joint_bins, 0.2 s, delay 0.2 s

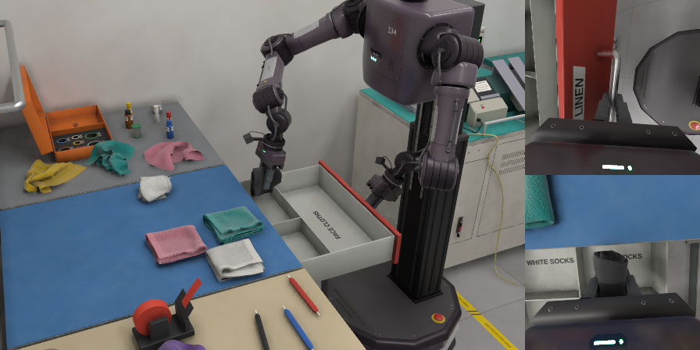R joints 57 35 -83 97 -70 -40 142, 469 -110 802, 26 0 -97, 0 -100 0, 35. L joints 19 19 -131 95 75 -59 -34, 151 8 682, 53 -18 -83, -84 1 -54, 12. Torso joints 761. Base. Camera 1115 1326 1744, -35 -79 -50, -91 41 -1

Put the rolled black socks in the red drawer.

128 128 128 128 128 128 127 80 128 128 128 128 128 128 128 0 128 128 128 128
